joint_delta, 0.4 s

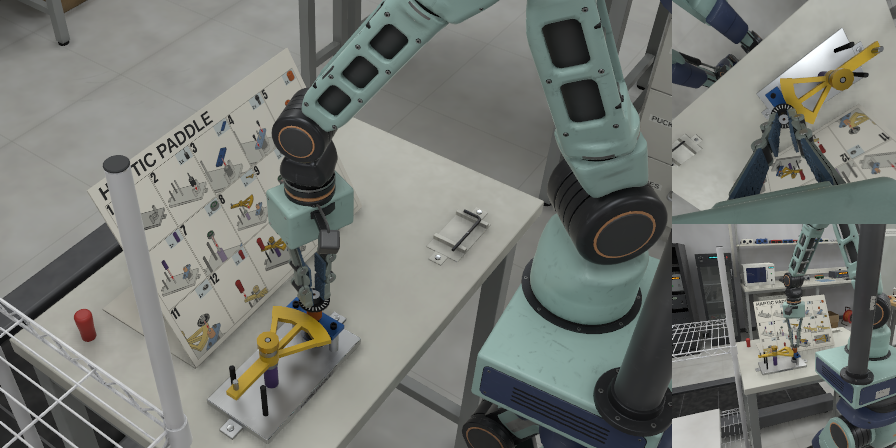R joints -42 16 -23 131 11 35 37, 356 124 120, -1 0 -100, 44 90 -1, 15. Torso joints 378. Base. Camera -88 796 1008, 38 -62 -69, -86 -52 0

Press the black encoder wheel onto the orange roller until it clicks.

R506514506503510484491485 B500500500
